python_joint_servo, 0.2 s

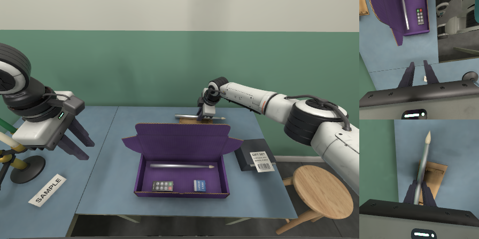R joints 71 12 -93 43 -98 55 -55, 654 -105 776, 25 16 -95, -97 5 -24, 19. L joints 108 68 -105 129 96 -87 -31, 348 271 983, 0 0 -100, -100 2 0, 31. Torso joints 396. Base. Head 0 50. Camera 147 0 1360, 64 0 -77, 0 -100 0
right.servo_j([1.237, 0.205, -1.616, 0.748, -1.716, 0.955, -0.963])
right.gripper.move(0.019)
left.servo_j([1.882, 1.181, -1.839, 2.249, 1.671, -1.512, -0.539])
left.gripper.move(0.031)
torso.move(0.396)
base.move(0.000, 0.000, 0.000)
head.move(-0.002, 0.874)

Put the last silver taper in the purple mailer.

right.servo_j([1.283, 0.255, -1.620, 0.860, -1.727, 0.996, -0.898])
right.gripper.move(0.013)
left.servo_j([1.883, 1.182, -1.839, 2.251, 1.671, -1.512, -0.538])
head.move(0.000, 0.874)
